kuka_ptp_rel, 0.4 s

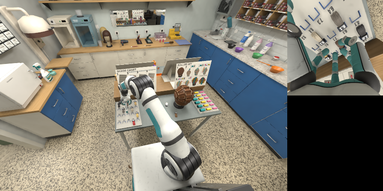R joints -21 58 76 -1 45 24, 665 233 82, 3 0 -100, 100 -3 3, 94, tips 0 -119 127, 26 -8 146, 14 20 147, -13 18 147, -25 -8 147. Torso joints 762. Base. Head -11 48. Camera 21 174 906, 65 -13 -75, -19 -98 0

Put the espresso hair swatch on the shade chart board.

PTP_REL {A1 5.46, A2 -8.69, A3 17.50, A4 -1.82, A5 -10.46, A6 -1.98}
GRIP(93.0)
